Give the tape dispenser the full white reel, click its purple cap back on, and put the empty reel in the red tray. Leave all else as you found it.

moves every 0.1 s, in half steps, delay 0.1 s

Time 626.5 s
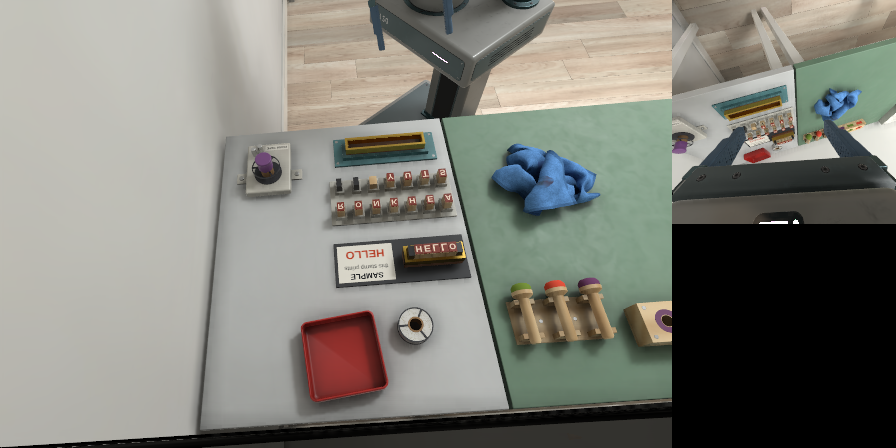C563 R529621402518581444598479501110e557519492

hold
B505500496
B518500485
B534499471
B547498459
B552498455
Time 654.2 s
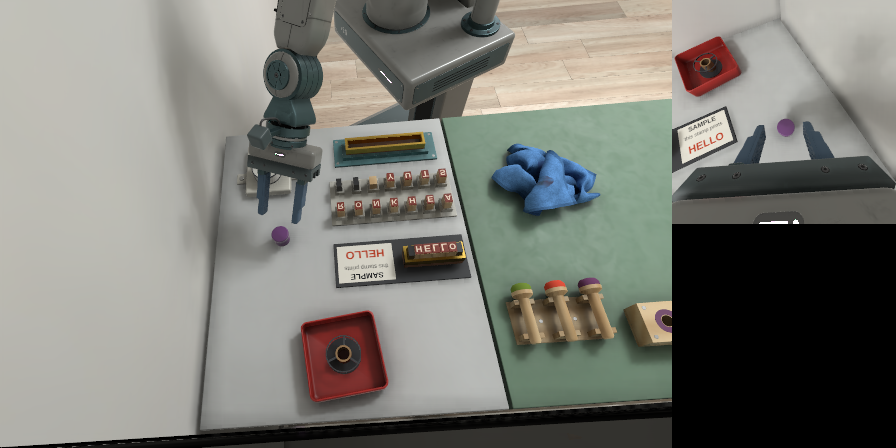C563 R465648327479577440405500532052e507540417

R492522480
R492534477
R493536482
R496534487
R496534493
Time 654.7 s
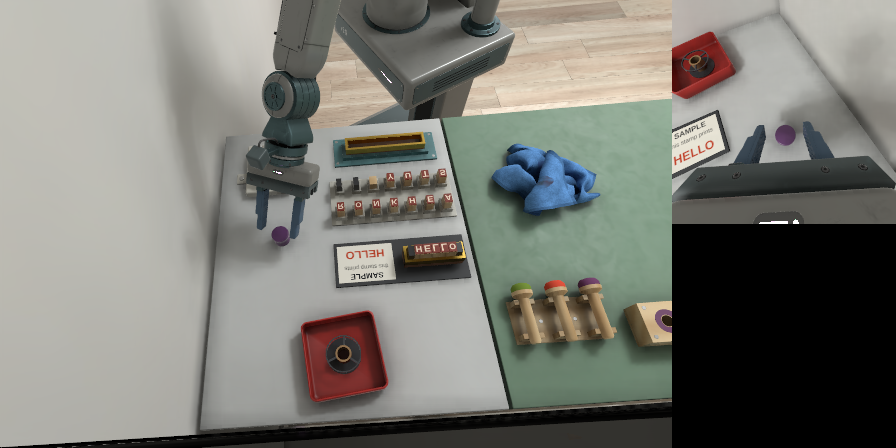C563 R464656323480577440405500532052e508546409

R499528499500500500500
R500522500
R500514500
hold
hold
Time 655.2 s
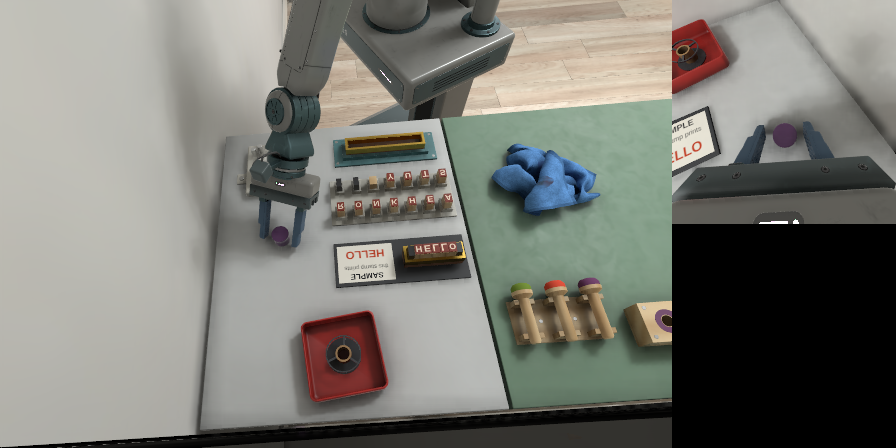C563 R464661322480577440405500532052e510550405

R500498503500500500463
hold
R500500500
hold
hold
hold
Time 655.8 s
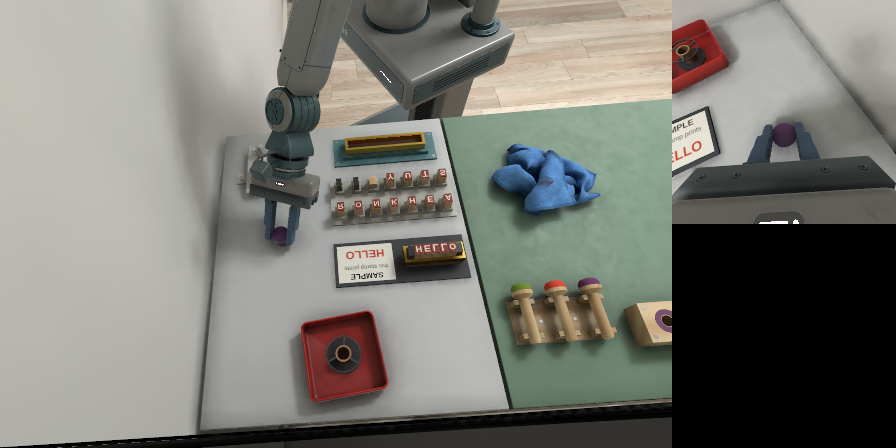C563 R464661322480577440405500532030e510549405

R500478500
R500456503
R497436508e464460555
R497432514e487460552
R493434527500502500500e514460545
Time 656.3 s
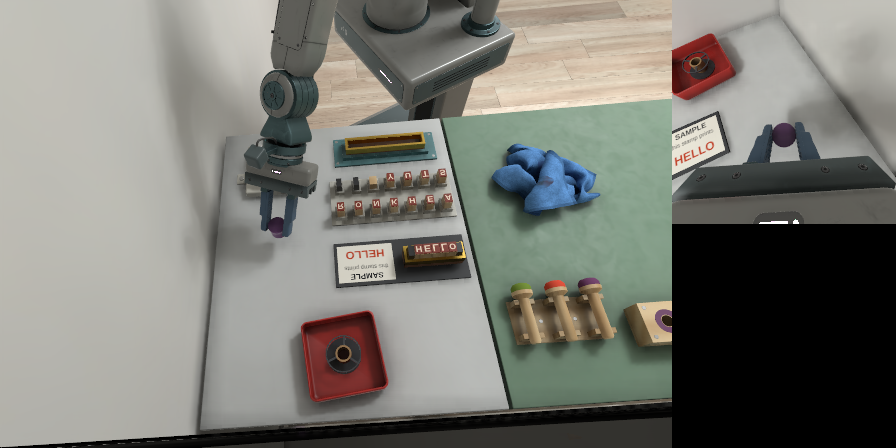C563 R463649324479577440405500532030e506542414

R487452561501506499500e511458554
R479470587501512499500e492456566
R473488599500514500500e502464557
R478498597500514500500
R480506592500514500500
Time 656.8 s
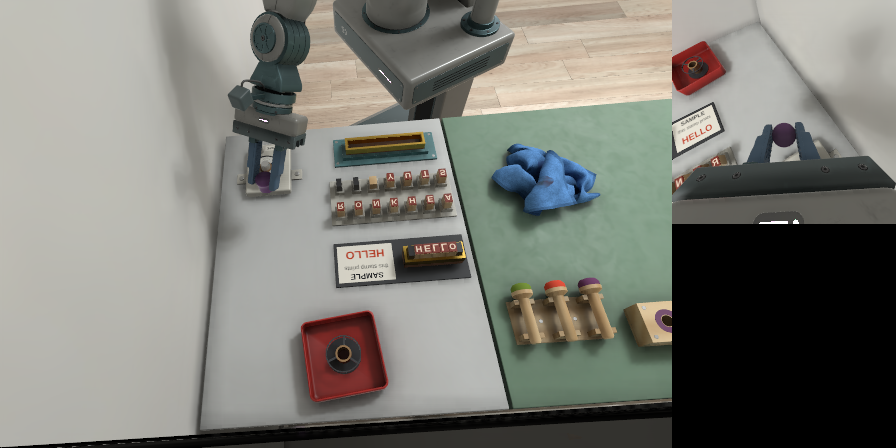C563 R458642345474577442409500541030e509532428

R478512589500514500500
R484522563
R493530530501504501500
R497522508
R499510501
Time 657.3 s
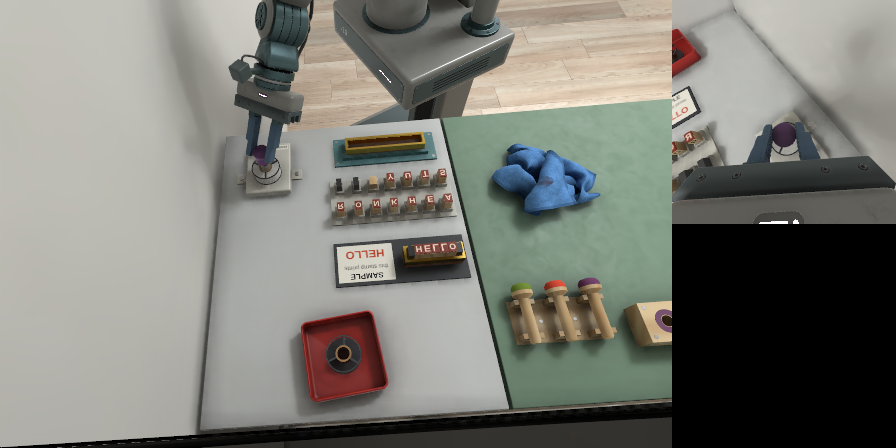C563 R455647358470577444412499547030e514532426

hold
hold
hold
hold
R500506500
R500514500
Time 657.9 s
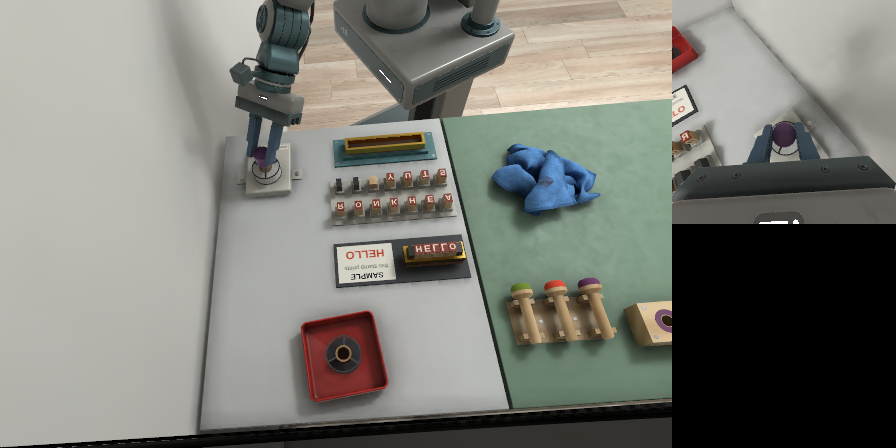C563 R455647358470577444412500547030e514532426

R500520500
R500520500
R500516500
R500514500
R501516501
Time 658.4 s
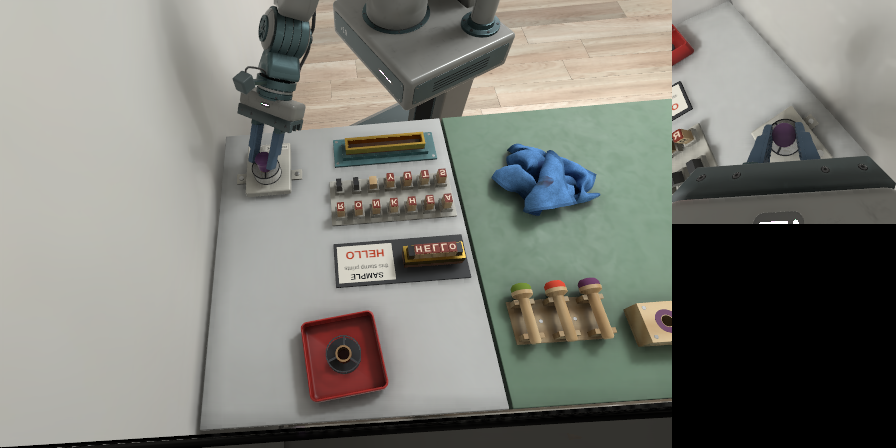C563 R455651358470577444412500547030e514535421

R501522501
hold
hold
R501514501
R501508501
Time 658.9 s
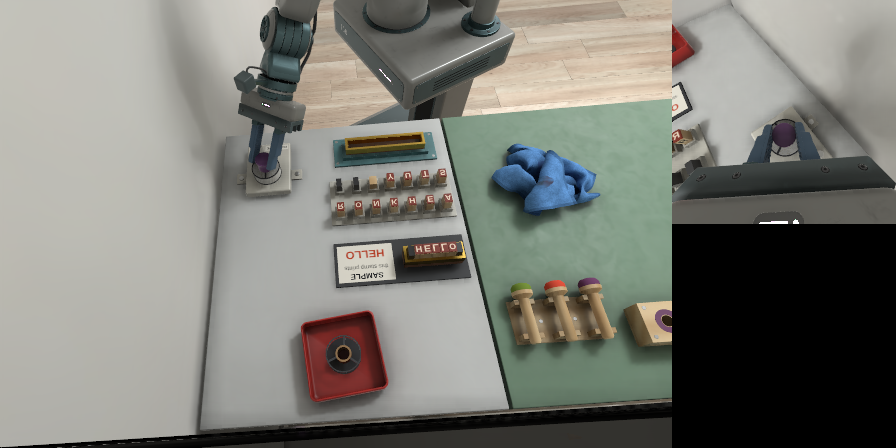C563 R455651358469576443412500547030e515535421

R501502501
R501496501
R501494501
hold
hold
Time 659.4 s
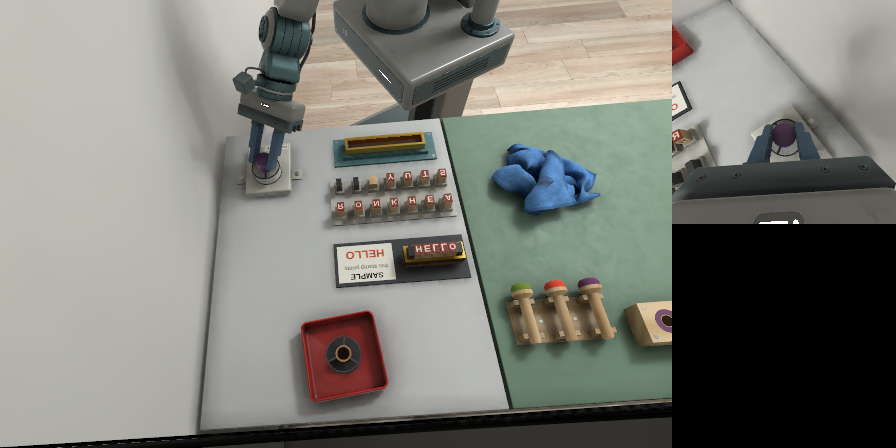C563 R455651358470577444412500547030e514535422

R501498501
hold
hold
hold
R500500500
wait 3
R500500500500500500525
hold
hold
